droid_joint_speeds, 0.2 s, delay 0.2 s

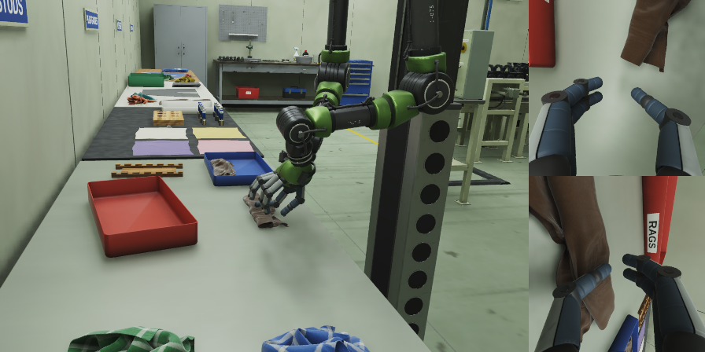R joints -58 -13 82 -16 -61 65, 368 2 862, 84 0 -55, 55 0 84, 15, tips 0 -16 145, 12 16 147, -12 16 147. L joints 2 -18 101 17 -101 5, 352 172 896, 38 -18 -91, -91 -24 -33, 40, tips 0 29 146, 12 -28 147, -12 -28 147. Torso joints 830. Base. Camera 637 1257 1316, -22 -93 -29, -98 21 4

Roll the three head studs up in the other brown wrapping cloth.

[-0.08, -0.02, 0.02, -0.01, -0.02, 0.08, 0.81, 0.000, 0.000, 0.000, 0.000, 0.000, 0.000, 0.000, 0.000, 0.000, 0.00, 0.00, 0.00, 0.00, 0.00, 0.00, 0.68, 0.000, 0.000, 0.000, 0.000, 0.000, 0.000, 0.000, 0.000, 0.000, 0.000, 0.000, 0.000, 0.00]
